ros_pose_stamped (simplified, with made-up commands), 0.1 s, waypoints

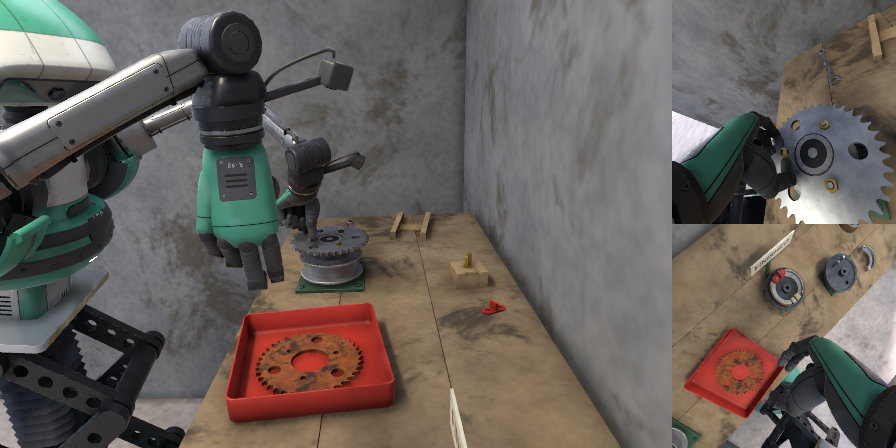R 450 -311 1059, 0 65 -76, -1 -76 -65, 39, tips 16 19 124, 24 74 125, 6 73 125, -10 40 66, -22 39 60. L 497 117 911, 1 1 -100, 28 -96 0, 10, tips 17 -29 106, 18 -64 108, 6 -44 74, -10 -41 66, -21 -39 59. Base. Camera 496 -802 1249, 6 95 -32, 99 -9 -7
right_pose: {position: {x: 0.4497, y: -0.3108, z: 1.0587}, orientation: {x: -0.939, y: 0.005, z: 0.002, w: 0.344}}
right_gripper: {position: 0.0391}
right_thumb: {thumb_x: 0.0156, thumb_y: 0.0195, thumb_z: 0.1240}
right_index: {index_x: 0.0240, index_y: 0.0736, index_z: 0.1252}
right_middle: {middle_x: 0.0062, middle_y: 0.0734, middle_z: 0.1251}
right_ring: {ring_x: -0.0101, ring_y: 0.0404, ring_z: 0.0658}
right_little: {little_x: -0.0215, little_y: 0.0390, little_z: 0.0596}
left_pose: {position: {x: 0.4972, y: 0.1169, z: 0.9110}, orientation: {x: -0.990, y: -0.141, z: -0.004, w: 0.003}}
left_gripper: {position: 0.0097}
left_thumb: {thumb_x: 0.0172, thumb_y: -0.0293, thumb_z: 0.1063}
left_index: {index_x: 0.0179, index_y: -0.0643, index_z: 0.1077}
left_middle: {middle_x: 0.0064, middle_y: -0.0437, middle_z: 0.0742}
left_ring: {ring_x: -0.0103, ring_y: -0.0406, ring_z: 0.0662}
left_little: {little_x: -0.0212, little_y: -0.0390, little_z: 0.0595}
base: {forward: 0.0000, left: 0.0000, turn_left: 0.000}

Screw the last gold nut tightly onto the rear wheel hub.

right_pose: {position: {x: 0.4492, y: -0.3106, z: 1.0589}, orientation: {x: -0.939, y: -0.002, z: 0.004, w: 0.343}}
right_gripper: {position: 0.0390}
right_thumb: {thumb_x: 0.0155, thumb_y: 0.0192, thumb_z: 0.1241}
right_index: {index_x: 0.0240, index_y: 0.0735, index_z: 0.1252}
right_middle: {middle_x: 0.0063, middle_y: 0.0734, middle_z: 0.1251}
right_ring: {ring_x: -0.0101, ring_y: 0.0402, ring_z: 0.0652}
right_little: {little_x: -0.0206, little_y: 0.0392, little_z: 0.0594}
left_pose: {position: {x: 0.4961, y: 0.1172, z: 0.9114}, orientation: {x: -0.991, y: -0.137, z: -0.001, w: 0.002}}
left_gripper: {position: 0.0099}
left_thumb: {thumb_x: 0.0171, thumb_y: -0.0292, thumb_z: 0.1063}
left_index: {index_x: 0.0181, index_y: -0.0638, index_z: 0.1076}
left_middle: {middle_x: 0.0064, middle_y: -0.0438, middle_z: 0.0743}
left_ring: {ring_x: -0.0105, ring_y: -0.0407, ring_z: 0.0655}
left_little: {little_x: -0.0207, little_y: -0.0389, little_z: 0.0600}
base: {forward: -0.0003, left: -0.0001, turn_left: 0.000}
